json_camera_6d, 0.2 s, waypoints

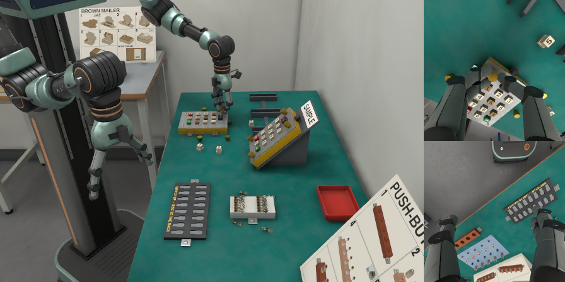R -199 73 791, 4 84 54, 61 -45 66, 126, tips 0 -75 146, 12 74 147, -12 74 147. L 43 -123 1358, 4 84 54, 52 44 -73, 9, tips 0 13 145, 12 -12 146, -12 -13 146. Base. Camera 679, -4 -84 -54
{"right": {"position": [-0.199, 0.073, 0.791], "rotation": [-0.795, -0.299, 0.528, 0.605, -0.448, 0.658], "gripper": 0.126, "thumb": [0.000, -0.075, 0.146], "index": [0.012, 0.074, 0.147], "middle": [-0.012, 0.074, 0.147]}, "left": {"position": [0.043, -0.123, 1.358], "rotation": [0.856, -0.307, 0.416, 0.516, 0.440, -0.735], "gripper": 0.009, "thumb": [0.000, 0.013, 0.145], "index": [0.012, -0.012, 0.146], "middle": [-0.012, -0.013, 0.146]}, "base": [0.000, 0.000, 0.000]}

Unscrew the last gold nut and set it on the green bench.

{"right": {"position": [-0.199, 0.073, 0.791], "rotation": [-0.795, -0.298, 0.529, 0.605, -0.448, 0.658], "gripper": 0.126, "thumb": [0.000, -0.075, 0.146], "index": [0.012, 0.074, 0.147], "middle": [-0.012, 0.074, 0.147]}, "left": {"position": [0.043, -0.123, 1.357], "rotation": [0.923, -0.237, 0.304, 0.383, 0.481, -0.788], "gripper": 0.011, "thumb": [0.000, 0.015, 0.145], "index": [0.012, -0.014, 0.146], "middle": [-0.012, -0.015, 0.146]}, "base": [0.000, 0.000, 0.000]}
